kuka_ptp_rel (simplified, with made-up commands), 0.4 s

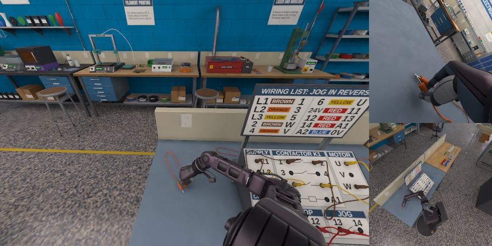R joints -8 54 -3 93 87 -56 -74, 397 -334 27, 18 -5 -98, 47 88 4, 3, tips 17 27 105, 14 46 106, 5 38 52, -8 36 47, -18 35 43. Torso joints 781. Base. Head -43 35. Camera 115 -64 669, 60 -56 -58, -69 -73 0

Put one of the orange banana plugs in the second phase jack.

PTP_REL {A1 -2.59, A2 0.91, A3 1.51, A4 13.86, A5 -18.61, A6 3.27, A7 31.61}
GRIP(0.0)
SET_thumb({thumb_x -4.8, thumb_y -10.2, thumb_z 5.3})
SET_index({index_x -2.5, index_y 10.6, index_z 5.9})
